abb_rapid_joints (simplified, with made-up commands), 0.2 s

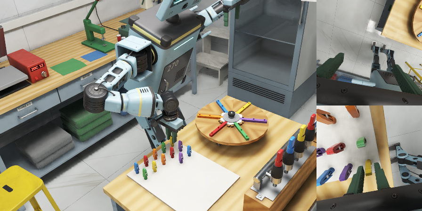R joints 106 84 -104 136 -103 78 -31, 309 -359 45, -1 0 -100, -99 11 1, 24. L joints 144 58 -71 124 135 -115 80, 276 256 399, 0 0 -100, 0 -100 0, 110. Torso joints 459. Base. Camera 1044 -1263 1023, -55 62 -56, 78 61 -8
T_ROB_R: MoveAbsJ [105.8,84.0,-103.9,135.6,-102.9,78.1,-30.7], v10, fine, tool0;
T_ROB_R: g_MoveTo 23.6;
T_ROB_L: MoveAbsJ [143.7,57.6,-71.3,123.7,135.2,-115.1,80.0], v10, fine, tool0;
T_ROB_L: g_MoveTo 110.0;
Set_torso [458.9];
Set_base [0.0,0.0,0.0];

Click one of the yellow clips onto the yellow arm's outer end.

T_ROB_R: MoveAbsJ [105.0,83.9,-104.2,135.3,-103.8,77.3,-30.6], v30, fine, tool0;
Set_base [0.0,-0.1,0.0];
